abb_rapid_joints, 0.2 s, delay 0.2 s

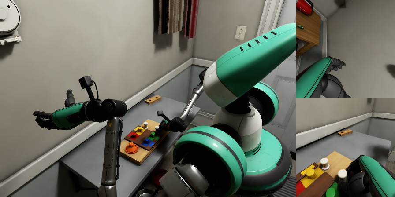R joints 97 34 -118 126 -149 98 -3, 459 -102 48, 52 24 -82, 44 -90 1, 4, tips 18 35 124, 16 63 125, 7 45 63, -10 42 56, -22 42 51. L joints 38 52 13 136 22 -98 140, 491 397 456, 99 -14 -4, -12 -93 35, 96, tips 15 12 123, 21 -106 124, 4 -106 125, -13 -107 122, -28 -104 102. Torso joints 230. Base. Camera -78 595 771, 57 -65 -50, -76 -65 -1
T_ROB_R: MoveAbsJ [97.1,34.1,-118.0,126.5,-148.8,98.5,-2.5], vmax, fine, tool0;
T_ROB_R: g_MoveTo 3.9;
T_ROB_R: Set_thumb [18.2,35.1,123.8];
T_ROB_R: Set_index [15.8,62.7,125.0];
T_ROB_R: Set_middle [6.5,45.3,62.8];
T_ROB_R: Set_ring [-10.0,42.5,56.1];
T_ROB_R: Set_little [-21.9,41.8,51.2];
T_ROB_L: MoveAbsJ [38.3,52.4,12.9,135.5,21.8,-98.0,139.7], vmax, fine, tool0;
T_ROB_L: g_MoveTo 96.0;
T_ROB_L: Set_thumb [15.1,12.0,123.1];
T_ROB_L: Set_index [21.1,-105.6,124.2];
T_ROB_L: Set_middle [4.0,-106.2,125.3];
T_ROB_L: Set_ring [-12.6,-106.9,121.5];
T_ROB_L: Set_little [-28.1,-104.4,102.2];
Set_torso [230.0];
Set_base [0.0,0.0,0.0];

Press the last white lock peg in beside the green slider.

T_ROB_R: MoveAbsJ [95.9,33.6,-118.9,125.2,-149.5,97.5,-2.2], vmax, fine, tool0;
T_ROB_R: g_MoveTo 0.0;
T_ROB_R: Set_thumb [16.3,45.0,120.7];
T_ROB_R: Set_index [16.6,52.5,121.6];
T_ROB_R: Set_middle [6.5,44.6,62.4];
T_ROB_R: Set_ring [-10.5,42.0,56.5];
T_ROB_R: Set_little [-21.4,41.3,51.5];
T_ROB_L: MoveAbsJ [38.7,52.5,12.3,135.1,21.8,-98.0,139.8], vmax, fine, tool0;
Set_base [-0.1,0.1,0.0];
